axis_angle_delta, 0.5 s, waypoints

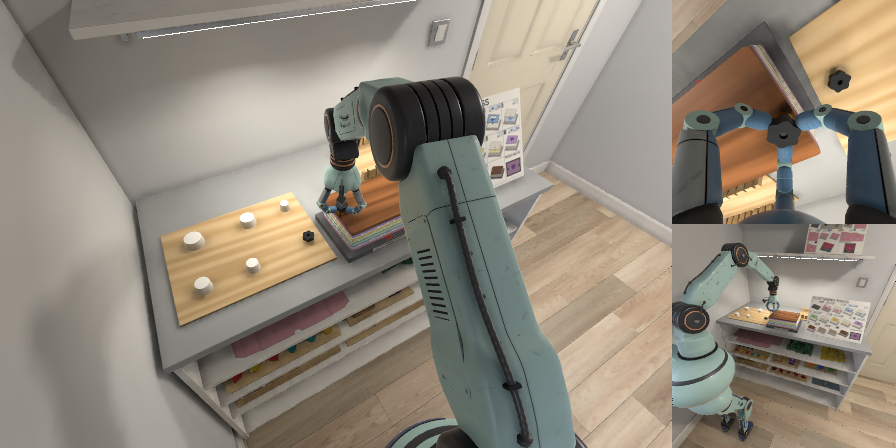R 590 -121 971, 1 0 -100, 86 51 1, 29, tips 0 -23 131, 19 11 132, -19 12 132. Base. Head -27 46. Camera 42 174 1561, 62 -31 -72, -45 -89 0

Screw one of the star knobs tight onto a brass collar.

position: -0.1 0.0 0.0; rotation: 0.02 0.00 -1.00 59.6; gripper: 1.4; thumb: 0.0 0.4 -0.2; index: -0.8 -0.5 -0.5; middle: 0.9 -0.6 -0.5
base: 0.0 0.0 0.0
head: 0.0 0.1
